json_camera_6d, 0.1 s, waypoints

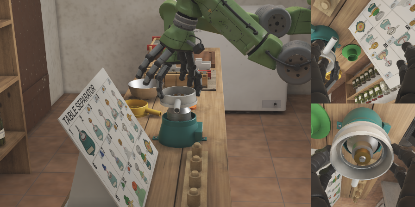R 72 -34 1486, 5 99 15, 99 -7 12, 95, tips 18 -58 148, 18 53 147, -18 54 147, -18 -58 147. L 27 -67 1292, -30 87 38, -79 0 -61, 126, tips 18 74 147, 18 -74 146, -18 -74 146, -18 74 146. Base. Camera 594, -3 -95 -32
{"right": {"position": [0.072, -0.034, 1.486], "rotation": [-0.133, -0.145, 0.980, 0.990, -0.074, 0.124], "gripper": 0.095, "thumb": [0.018, -0.058, 0.148], "index": [0.018, 0.053, 0.147], "middle": [-0.018, 0.054, 0.147], "ring": [-0.018, -0.058, 0.147]}, "left": {"position": [0.027, -0.067, 1.292], "rotation": [0.533, 0.487, -0.692, -0.791, -0.004, -0.612], "gripper": 0.126, "thumb": [0.018, 0.074, 0.147], "index": [0.018, -0.074, 0.146], "middle": [-0.018, -0.074, 0.146], "ring": [-0.018, 0.074, 0.146]}, "base": [0.000, 0.000, 0.000]}

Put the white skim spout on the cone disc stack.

{"right": {"position": [0.074, 0.002, 1.498], "rotation": [-0.147, -0.137, 0.980, 0.988, -0.078, 0.137], "gripper": 0.080, "thumb": [0.018, -0.047, 0.149], "index": [0.019, 0.032, 0.147], "middle": [-0.017, 0.032, 0.147], "ring": [-0.017, -0.031, 0.147]}, "left": {"position": [0.027, -0.067, 1.292], "rotation": [0.529, 0.486, -0.696, -0.794, -0.005, -0.608], "gripper": 0.126, "thumb": [0.018, 0.073, 0.147], "index": [0.018, -0.074, 0.146], "middle": [-0.018, -0.074, 0.146], "ring": [-0.018, 0.074, 0.146]}, "base": [0.000, 0.001, 0.000]}
